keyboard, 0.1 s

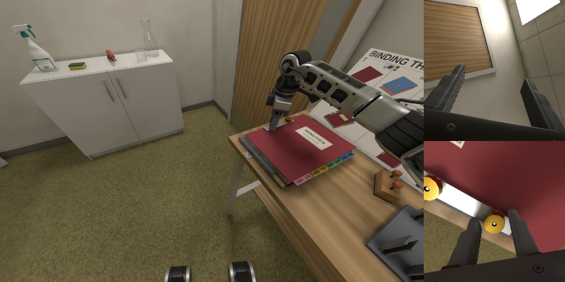R 229 348 440, 0 100 0, -33 0 -94, 35. L -401 23 207, 39 -62 68, -21 -78 -59, 70. Base. Camera 413, 0 71 71, 100 0 0

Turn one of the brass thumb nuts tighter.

R> r6 q7
